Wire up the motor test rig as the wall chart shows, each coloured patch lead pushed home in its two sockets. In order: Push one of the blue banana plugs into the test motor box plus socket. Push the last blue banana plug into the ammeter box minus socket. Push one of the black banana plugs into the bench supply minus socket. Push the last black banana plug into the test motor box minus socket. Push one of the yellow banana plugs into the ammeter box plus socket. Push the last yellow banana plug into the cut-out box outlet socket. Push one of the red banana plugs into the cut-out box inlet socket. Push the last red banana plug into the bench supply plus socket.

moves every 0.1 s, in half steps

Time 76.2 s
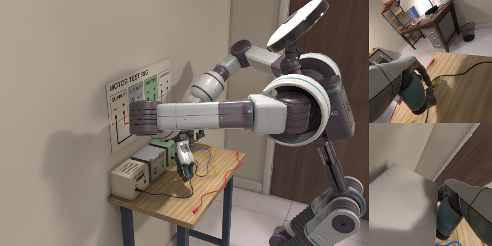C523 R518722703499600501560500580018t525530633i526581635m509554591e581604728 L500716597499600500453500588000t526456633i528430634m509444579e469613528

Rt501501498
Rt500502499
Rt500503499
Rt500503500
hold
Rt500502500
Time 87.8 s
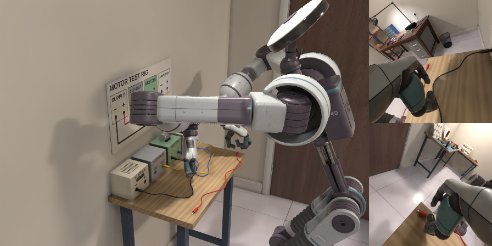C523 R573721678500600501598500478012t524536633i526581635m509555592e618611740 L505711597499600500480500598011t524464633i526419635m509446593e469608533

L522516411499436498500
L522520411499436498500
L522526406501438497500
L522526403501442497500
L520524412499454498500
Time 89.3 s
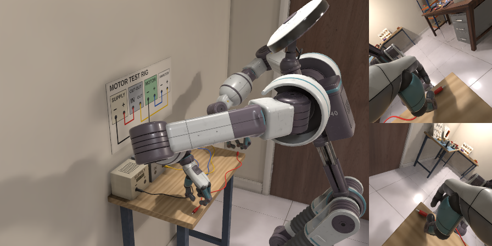C523 R573721678500600501597500478010t524536633i526580635m509555592e618612740 L514722560500600500420500560010t524464633i526420635m509446593e477615485

R500534500t500499500i500499500m500500501 L496532498500482500500t500499499i500501499
R501536502500502500500t500501500i500498500m500500499 L496534498501486502500t500497499i500503499m500500497
R501530502500502500500t500499501i500501501m500500501e501528497 L497530499501492502500t500501500i500500501m500500501
R501522502e509528499 L498522501t500501500i500500501m500500501
R498512501e507518500 L491510508t500501501i500499501
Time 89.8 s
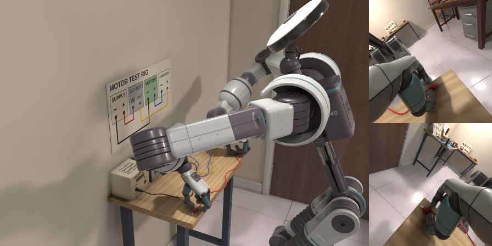C523 R573729678500600500597500476009t524537633i526579635m509554592e618618740 L513729560499600500414499551009t524463633i526421635m509446593e478619484

R494506502 L483506511i500499500
R494508502 L486508507
R497512499 L494514502
R502510499 L500512500
R500508500
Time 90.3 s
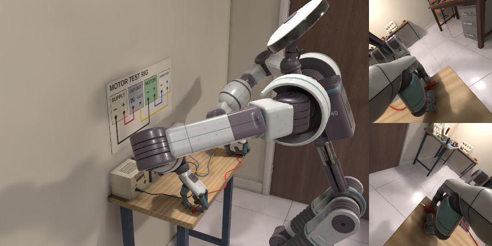C523 R572731678500600500597500476009t524537633i527578634m509554593e617619740 L511731561499600500414500551009t524463633i526421634m509446593e477620486

Ri499502502
hold
Rt500502501i499500502 Lt500499500i500500501
Rt500505501i500497502 Lt500496500i500503501
hold
Ri500496501 Lt500496500i500503501
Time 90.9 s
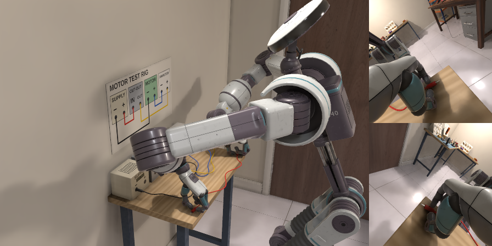C523 R573731678500600500597500476004t524541633i527576634m509554592e617619740 L511731561499600500414499551005t524460633i527423634m509446593e478620486

Rt500503500i500496501 Li500503501
Ri500496501 Lt500498500i500503501
Rt500503500i500496501 Lt500498500i500503501
Rt500499500i500501501 Lt500497500i500503501
Rt500502499i500499500m500500499 Lt500497500i500503501
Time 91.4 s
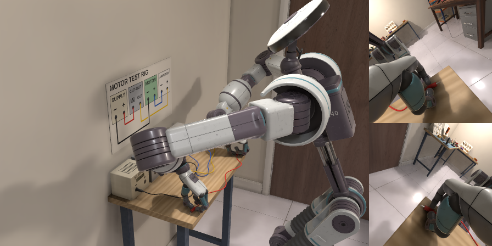C523 R573731678500600500597500476000t524543633i527572634m509554592e617619740 L511731561499600500414499551000t524457633i527427634m509446593e477620486

Rt501505497i501496498m500499496 L496506501t500501500i500499501
Rt501507497i501494498 Lt500499499i500501500m500500499
Rm500500496 Lt501496497i501504498m500500496
Rt501506498i501494499m500500496 Lt501493497i501506498
Rm500500496 L498504501m500500496
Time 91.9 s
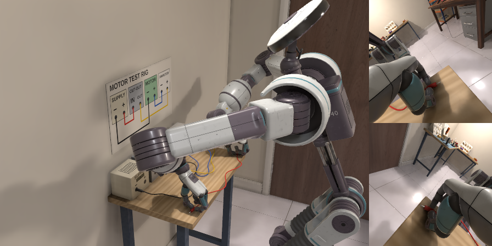C523 R573731678500600500597500476000t524545632i527571633m509554587e617620740 L511731561499600499414500551000t525455632i527428633m509446589e477620486

R498498501m500500496 L498496501i501505499m500500496
R497490502t501507497i501494498m500500496 L498488501i501506498m500500496
R497470502 L498468501t501494498m500500496e501480494
R492448498500496500500t501508497i501493497m500500497 L497450502500506500500t501493498i501506498m500500496e499470498
R466436492500486500500 L489446509500530500500m500500496e490468521
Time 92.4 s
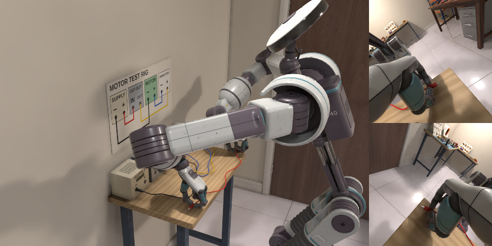C523 R571725678500600500597500477000t524545633i528570634m509554581e619617740 L510725562499600500415499552000t524455632i527429634m509446583e478617485

R435440486500472500500m500501498 L484454516499552498500e481472551
R403462481500462500500 L475468524499564498500t501493497i501507497m500499497e476474569
R387486479501456497500 L471480529498566501500e477478573
R396498478501464497500 L471490529498566501500e481484575
R416496482501474502500 L473492528498566501500e483482569
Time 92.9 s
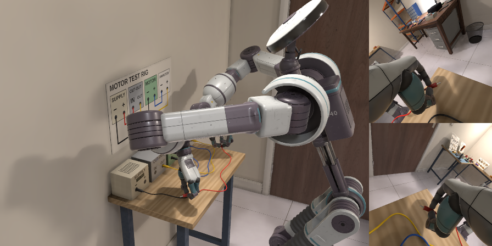C523 R548716673501600500600499508000t524545633i527570635m509555579e593613733 L504717567500600500453500588000t524455633i527429635m509445579e473610499

R441496487501486502500 L477496527498568501500e486484562
R461498492 L477496527499568503500e490484557
R479500497 L474498529499566503500e492480553
L471500532499566503500e493480548
L467500534500564500500e496478541
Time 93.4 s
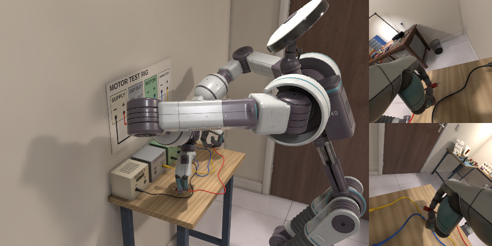C523 R539716671501600500599499514000t524545633i527570635m509555579e584613729 L497716575499600500511500599000t524455633i527429635m509445579e470606513

L465498538500560500500
L466498535501538502500
L475500527
L484500516
hold
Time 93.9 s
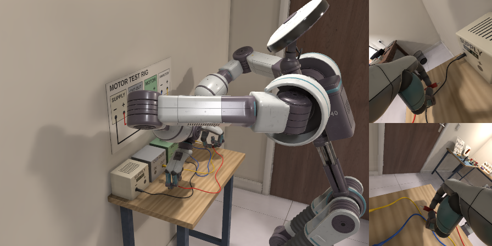C523 R539716671500600500599499514000t524545633i527570635m509555579e585613729 L490716582500600500538500592000t524455633i527429635m509445579e470603519

hold
hold
L485510510
L467518522498498501500
L447524533498496501500
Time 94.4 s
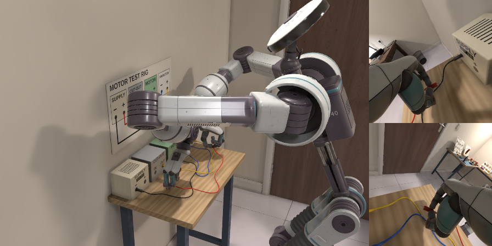C523 R539716671500600500599500514000t524545633i527570635m509555579e585613729 L487717584499600500538500593000t524455633i527429635m509445579e470604521

L436526538501494502500e499510532
L434522534501494502500
L442512529
L459506518
L473502511
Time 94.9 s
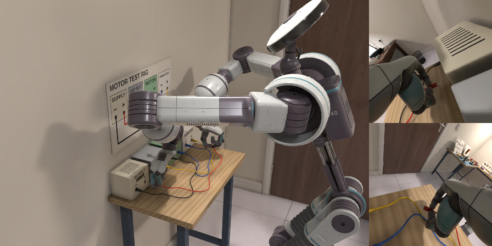C523 R539716671500600500599500514000t524545633i527570635m509555579e585612729 L471722592499600499534501594000t524455633i527429635m509445579e469606527

L487500506
L497500502
hold
hold
hold
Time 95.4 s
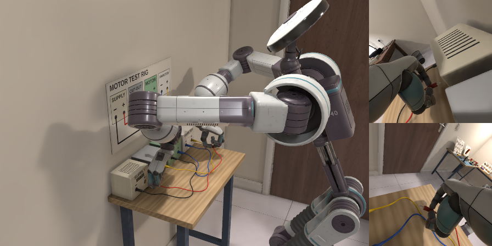C523 R539716671500600500599500514000t524545633i527570635m509555579e585613729 L470722593498600500534501594000t524455633i527429635m509445579e469606527

L489500505
L479500509
L478500510
L484500508
L487500506
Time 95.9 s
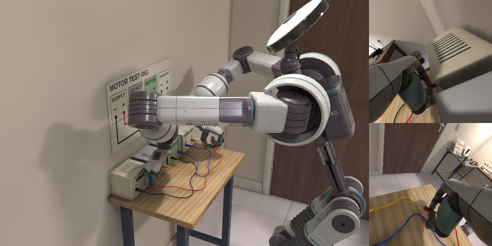C523 R539716671500600500599500514000t524545633i527570635m509555579e585613729 L466722594499600500534501594000t524455633i527429635m509445579e469606528

L492500506
hold
Rt502507497m500501499
hold
hold
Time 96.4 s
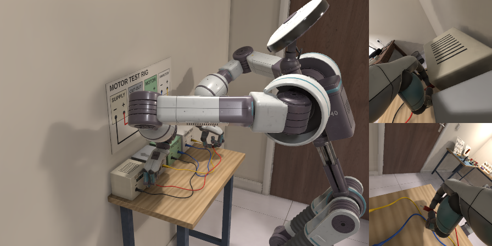C523 R539716671500600500599500514000t524545633i527570635m509556579e585613729 L465722595498600500534501594000t524455633i527429635m509445579e469606528

Lt502488495i502512494m500500501
L498500501t503483491i503517490
Lt503482491
L498500501500498500500i503518489m500499499
L495500503500496500500
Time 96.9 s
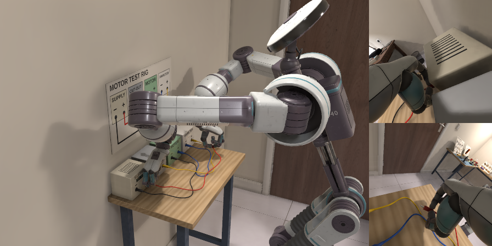C523 R539716671500600500599500514000t524545633i527570635m509556578e585613729 L465722595498600500534501594000t525453633i529429635m509444579e469606528

L490500507500494500500
L482500509500494500500
L476500511500494500500
L474500512
L474500512
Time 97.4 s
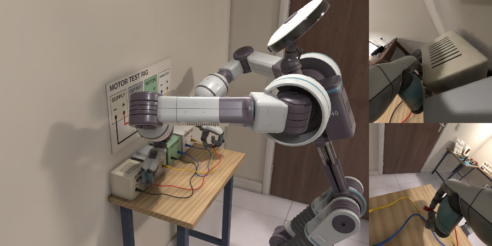C523 R539716671500600500599500514000t524545633i527570635m509556578e585613729 L462722597498600500529501596000t522453632i528428636m509444579e469607530

hold
hold
hold
L489500505
L494500502
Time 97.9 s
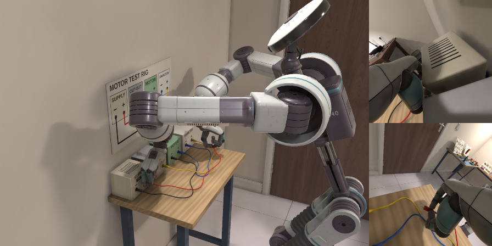C523 R539716671500600500599500514000t524545633i527570635m509556578e585612729 L461722597496600501530500595000t521452632i527429636m509444579e469607530

L500500500
L503500498
L503502498
Lt504483490i503518489
hold
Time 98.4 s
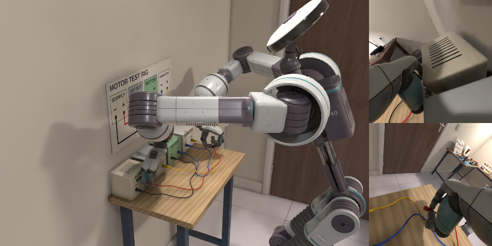C523 R539716671500600500599500514000t524545633i527570635m509556578e585612729 L462722597497600500530500595000t522453632i528429635m509444579e469607530

hold
L500500500t503487493i502514492
Lt501496498i501505498
L500502500t500501500i501500500
L500500500i500499500
L503492498t500501500
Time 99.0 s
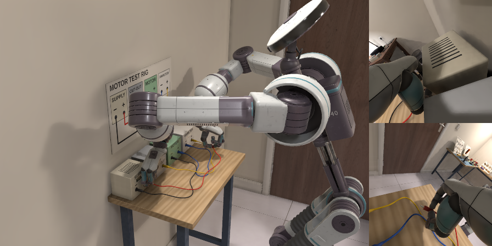C523 R539716671500600500599500514000t524545633i527570635m509556578e585613729 L462722596498600500530501596000t522454633i528427636m509444579e469607530

L510482493t500501500i499499500e501482497
L523466487t500503500i500497500
L537458480t501507500i500494499m500501505
L555460471t501509500i499493499m500500507
L565470464m500500507
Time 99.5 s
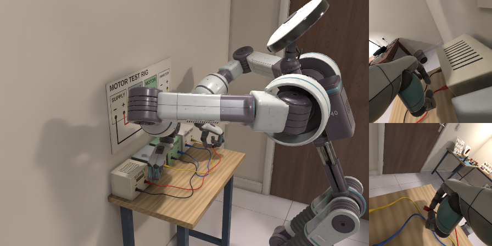C523 R539716671500600500599500514000t524545633i527570635m509556578e585612729 L472713591498600500529500596009t523462632i527421635m509444584e470602525

L560480467t501504500m500500507
L547488476t501501501m500501506
L527496487t501501501m500501505
hold
hold
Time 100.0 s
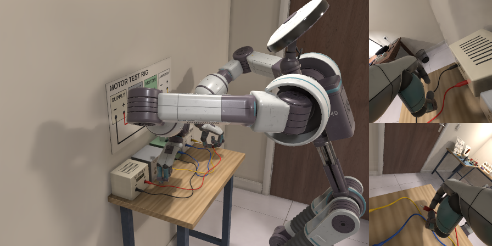C523 R539716671500600500599500514000t524545633i527570635m509556578e585613729 L480711587498600500529500596012t524465633i526419635m509445592e470601520

hold
L498500482499492498500
R498498497 L493500461499484498500e503496464
R492490484500496500500 L489500440500472500500m500500501e505498443
R483478468500494500500 L488500428500462500500e508502430
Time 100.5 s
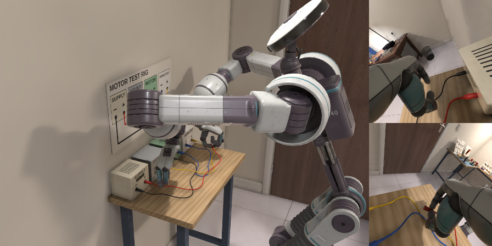C523 R538715669500600500599500515000t524545633i527570635m509556578e584612729 L479711578498600500515501599012t524465633i526419635m509446593e470600514

R474468450500488500500 L487500420499452498500e511506416
R465458437500482500500 L485500416499444498500e516508412
R458448422500474500500 L486498418500440500500e520510412
R451440412500468500500 L487494422500440500500e524504410
R451442405500464500500 L488492424499440498500e527508415
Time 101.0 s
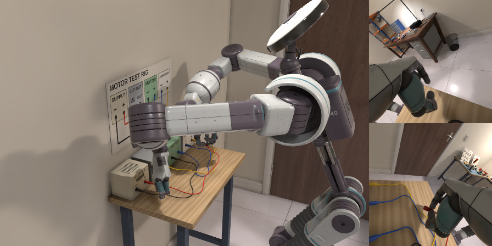C523 R528702650500600500593500536000t524545633i527570635m509556578e567607719 L476710557499600500464500593012t524465633i526419635m509446593e475602491

R447448403500462500500e404446417 L486488425499440498500e532504411
R442470399500460500500e397442400 L485484423499440498500e538500410
R444502395500458500500e401476395 L489486418499440498500e543502409
R444530398500460500500e413512402 L485482416500442500500
R447548403499462503500e423532402 L484478415500446500500
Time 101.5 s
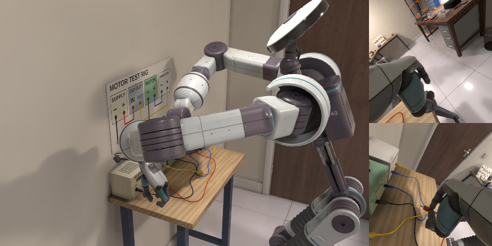C523 R513701624501600501574499567000t524545633i527570634m509556578e542600694 L472706536499600499421500561012t524465633i526419635m509446593e486603467

R452560410499466503500e433540403 L487480422499456498500
R452556414499470503500 L488482436500470500500
R458550427499478503500 L494490451500484500500
R467542440499484503500 L494494463
R475530459 L495494482
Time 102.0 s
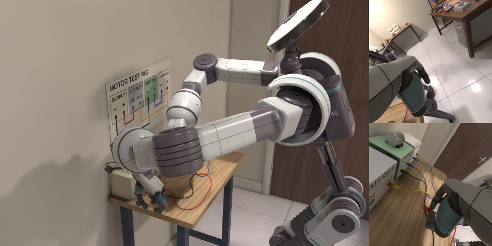C523 R503713604500600501558499581000t524545633i527570635m509556578e528609671 L470702522500600500411500545012t524465633i526419635m509446593e497604452

R482522473t502506498i501492496
R491512487
hold
hold
hold
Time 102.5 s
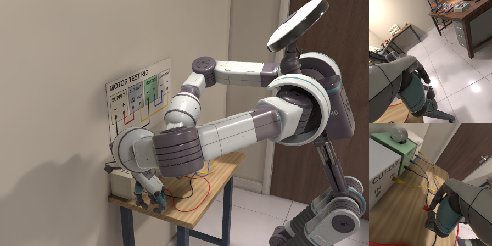C523 R501716601499600501558500581000t525545633i527570635m509556578e527612667 L470702522500600499411500545012t524465633i526419635m509446593e497604451

R482506509500498500500
R463516520500496500500
R443524533500492500500
R432524538500490500500
R432518538500492500500
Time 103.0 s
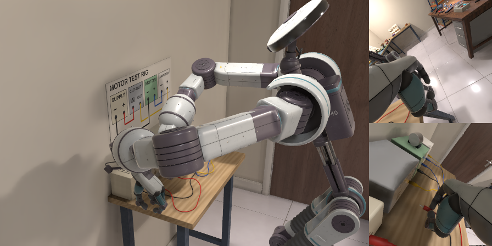C523 R489720608500600500554499584000t525545633i527570635m509556578e527614667 L470702522500600499411500545012t524465633i526419635m509446593e497604451

R442514532500494500500e501516502
R458506523499496503500e501514502
R473502513
R487498506
R498502501 L502502499
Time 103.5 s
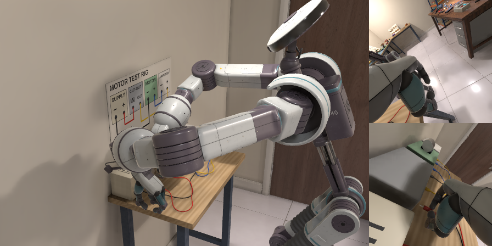C523 R481722612500600500552500585000t525545633i527570635m509556578e527616666 L470702522500600499411500545012t524465633i526419635m509446593e497604451

hold
hold
R491500504
R484500508
R482500509e500510500
